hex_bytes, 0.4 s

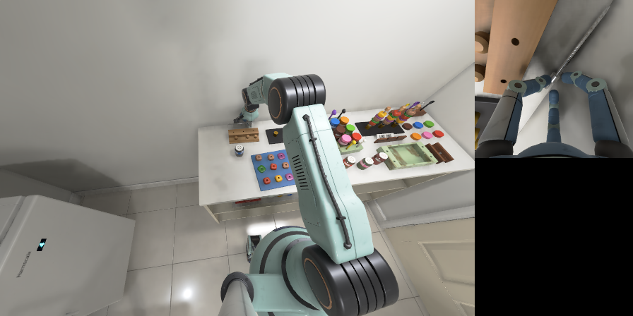R 67 701 642, 1 96 28, -11 -28 95, 23, tips 0 -13 147, 20 12 147, -19 11 147. Base. Camera 731, 0 87 49, 100 0 0

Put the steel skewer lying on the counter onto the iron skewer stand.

8067EB8508197FC811D60800800800800800800800800800800800800
